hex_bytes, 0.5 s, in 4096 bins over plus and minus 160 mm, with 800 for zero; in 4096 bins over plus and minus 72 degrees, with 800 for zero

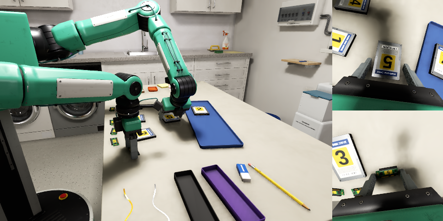R -112 351 534, 0 100 0, 39 0 -92, 63. L 20 344 784, -20 79 58, 95 0 32, 82. Camera 1163, 0 38 93, 100 0 0

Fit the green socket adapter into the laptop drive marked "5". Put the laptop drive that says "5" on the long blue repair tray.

8018008008057FA7FDCB37F67FF8148008008009DA
